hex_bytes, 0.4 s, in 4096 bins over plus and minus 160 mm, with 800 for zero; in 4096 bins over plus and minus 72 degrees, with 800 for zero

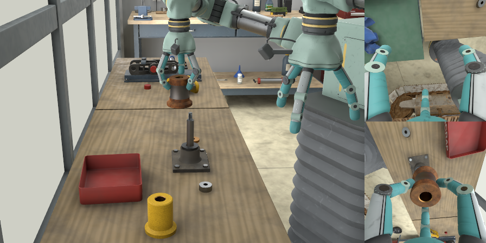R -7 341 1242, 1 100 0, -81 0 59, 50, tips 0 -33 146, 29 17 146, -28 16 146. L 239 275 797, 0 100 0, -46 0 89, 142, tips 0 82 147, 71 -41 147, -71 -41 147. Base. Camera 1448, 0 34 94, 100 0 0

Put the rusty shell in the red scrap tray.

D1D9C588B800800800C0280080080080080080080080080080B7FB804800800800000800800800800800800800800800800800800
